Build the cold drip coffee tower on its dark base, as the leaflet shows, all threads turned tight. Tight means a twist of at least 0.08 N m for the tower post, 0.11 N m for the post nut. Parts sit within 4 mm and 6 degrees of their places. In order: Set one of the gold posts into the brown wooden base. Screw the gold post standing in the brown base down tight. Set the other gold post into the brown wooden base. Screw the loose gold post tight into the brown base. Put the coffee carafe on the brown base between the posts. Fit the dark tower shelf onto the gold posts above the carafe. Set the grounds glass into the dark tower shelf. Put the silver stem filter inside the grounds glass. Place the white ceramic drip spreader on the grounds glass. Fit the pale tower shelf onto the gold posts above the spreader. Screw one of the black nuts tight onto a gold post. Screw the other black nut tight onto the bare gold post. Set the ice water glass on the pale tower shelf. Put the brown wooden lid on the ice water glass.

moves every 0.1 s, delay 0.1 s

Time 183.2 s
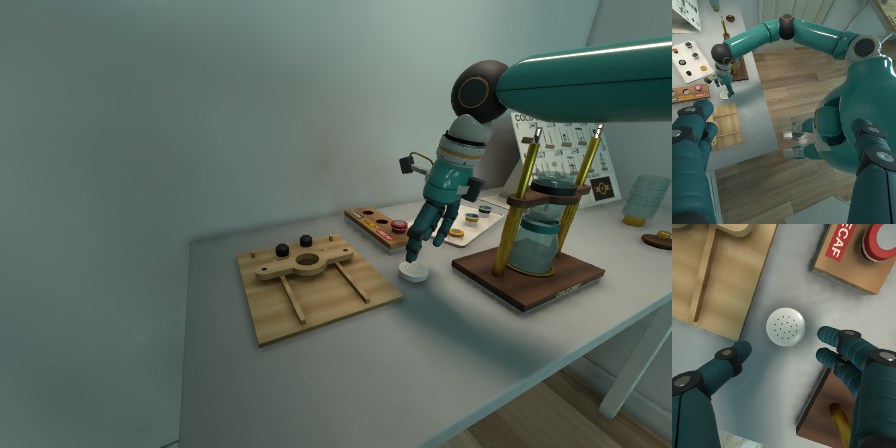C524 R533557351484598513563500578063t500460645i512539647m488539647e593493289 L468418289569572494509483402126t500575645i512426647m488426647e399437261 E491524

R497523505
R497522504
R497519502
R498511501
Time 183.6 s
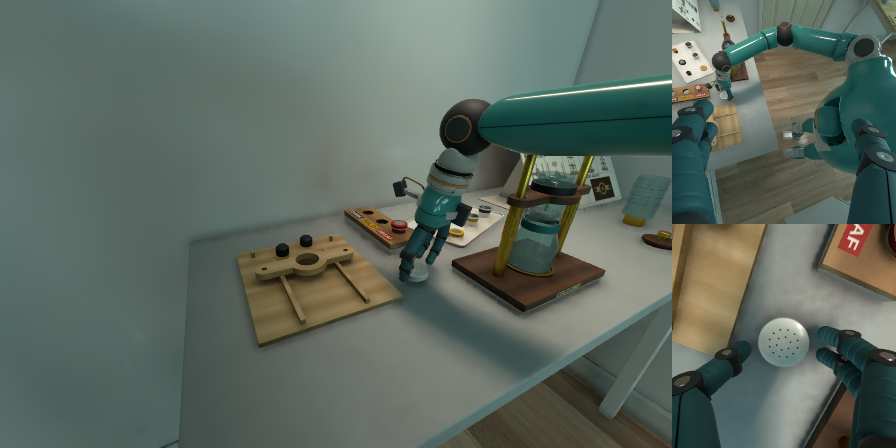C524 R532566353484598513563500578063t500460645i512539647m488539647e589498289 L468418289569572494509483402126t500575645i512426647m488426647e399437261 E491524

hold
hold
Rt500504500i500496500m500496500
Rt500505500i500495500m500495500
Rt500505500i500495500
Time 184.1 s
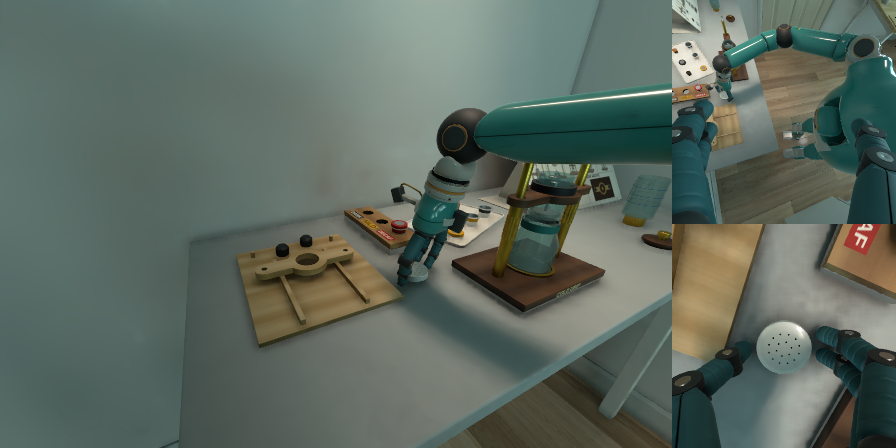C524 R532567353484598513563500578058t500463645i512537647m488538646e589498289 L468418289569572494509483402126t500575645i512426647m488426647e399437261 E491524

Rt500505500i500495500m500495500
Rt500505500i500495500m500495500
Ri500495500m500495500
Ri500497500m500495500
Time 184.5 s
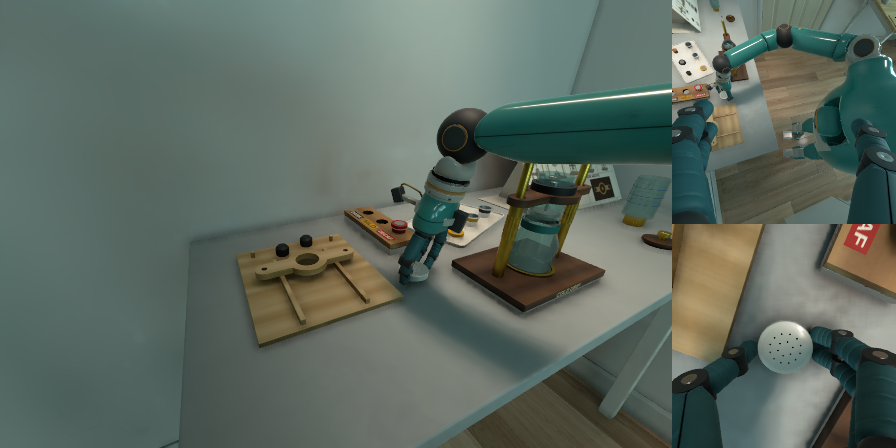C524 R532567353484598513563500578048t500468646i512532647m488534646e589498289 L468418289569572494509483402126t500575645i512426647m488426647e399437261 E491524

Rt500504499i500497499m500497500
Rt500513497i500490498m500492499
Rt500521494i500484496m500486497
Rt500517495i500485496m500487497
Rt500515496i500487497m500488498
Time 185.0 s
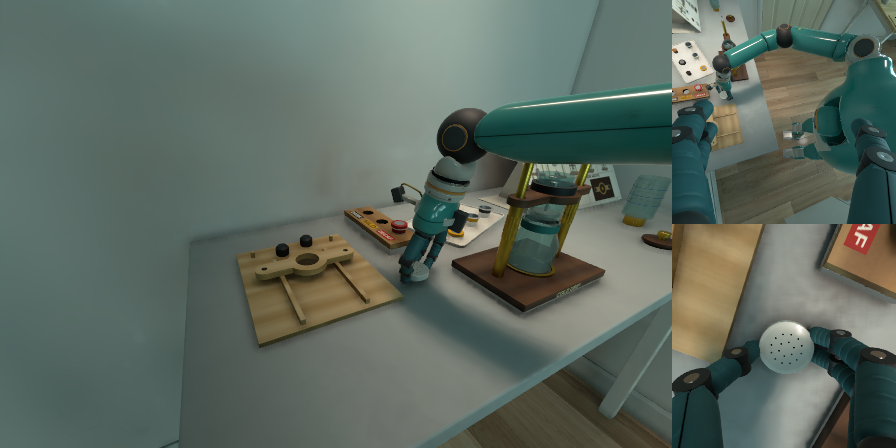C524 R532567353484598513563500578044t500471645i512531646m488532646e589498289 L468418289569572494509483402126t500575645i512426647m488426647e399437261 E491524

Rt500511497i500489498m500491498
Rt500509498i500491499m500492499
Rt500508498m500494499
R500499500t500507498
R500489501t500507499i500492499m500495500
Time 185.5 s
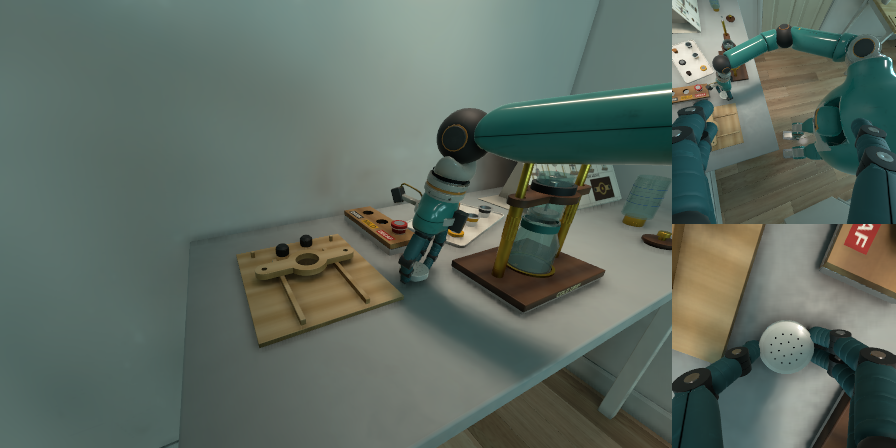C524 R532567353484598513563500578045t500470645i512531647m488532646e589498289 L468418289569572494509483402126t500575645i512426647m488426647e399437261 E491524

R500478502
R502470504501504501500
R505468506502508502500t500507498i500494498m500496499e509483502
R507466510503513502500t500506499i500495499m500497499
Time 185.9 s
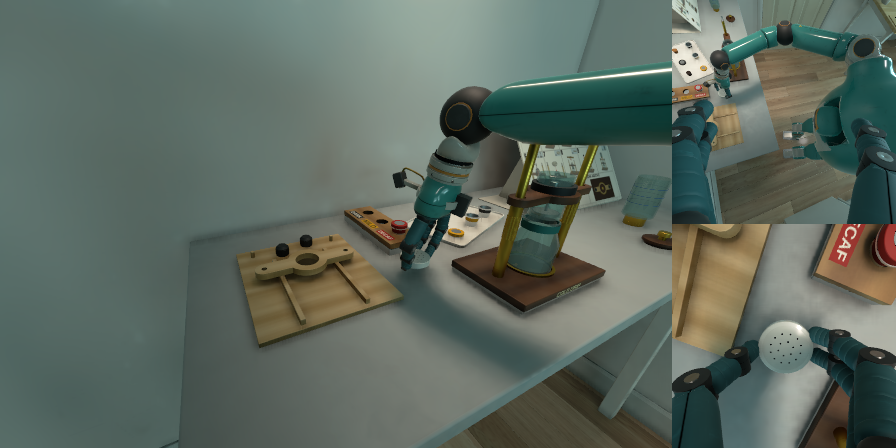C524 R532557354483598515566500575045t500469646i512531647m488532647e592493289 L468418289569572494509483402126t500575645i512426647m488426647e399437261 E491524

R509465514504517502500t500505499i500496499m500498499
R511466514504518503500i500495499
R512464514504518503500t500506499i500494499m500497500
R516464513503519502500t500507499i500493499m500496500
